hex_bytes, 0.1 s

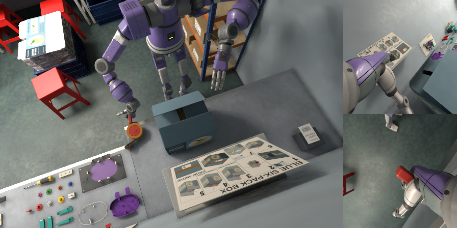R -452 1288 467, -88 47 -12, 46 88 8, 31, tips 5 -6 122, 20 40 64, 4 39 64, -9 30 67. L 145 831 466, -10 90 -43, 20 44 88, 96, tips 15 36 106, 21 -130 107, 4 -130 108, -12 -131 104. Base. Camera 2097, -7 94 34, 100 8 0

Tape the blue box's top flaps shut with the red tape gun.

7FD7927C2800800800AAD800800800800800800800800800800800800800800800800800800000800800800800800800800800800800800800800800800
